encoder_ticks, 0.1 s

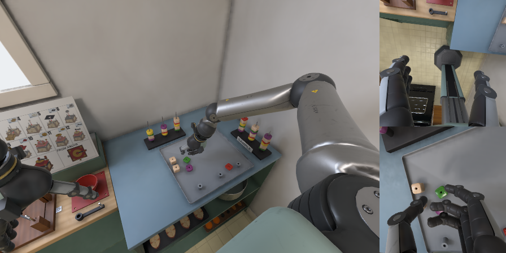R joints 95 59 -123 102 -42 -12 -129, 574 -328 84, 35 11 -93, -17 -97 -17, 8, tips 0 -41 145, 23 13 146, 0 -15 123, -23 -20 110. L joints 138 34 -112 130 -69 34 -85, 389 132 365, 0 0 -100, 0 -100 0, 126, tips 0 76 145, 23 -74 147, 0 -74 147, -23 -74 147. Torso joints 844. Base. Head -32 42. Camera 126 -46 728, 63 -39 -67, -53 -85 0
3134,2717,644,3213,1575,1911,582,8,0,-41,145,23,13,146,0,-15,123,-23,-20,110,3619,2434,775,3529,1260,2435,1080,126,0,76,145,23,-74,147,0,-74,147,-23,-74,147,844,0,0,2048,1687,2523

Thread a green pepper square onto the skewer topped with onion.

3107,2740,654,3240,1589,1895,539,8,0,-41,145,23,13,146,0,-15,123,-23,-20,110,3619,2434,775,3528,1260,2435,1079,126,0,76,145,23,-74,147,0,-74,147,-23,-74,147,844,0,0,2048,1687,2523
